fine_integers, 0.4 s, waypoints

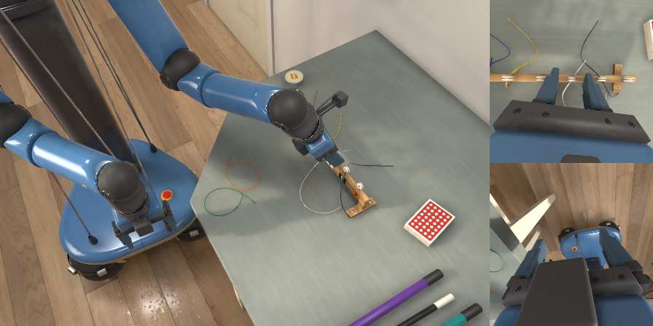R 515 100 806, 0 0 -100, 0 -100 0, 94. L 546 545 877, 4 48 -88, 100 -7 1, 42. Camera 1013 194 1676, -55 17 -82, 40 91 -8
51517,9960,80578,-31416,1,4,9400,54576,54482,87684,-20137,-18835,-5213,4244

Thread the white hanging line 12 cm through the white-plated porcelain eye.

51510,9973,80572,-31418,-1,3,9400,55240,56842,88124,-19403,-21036,-3416,4244
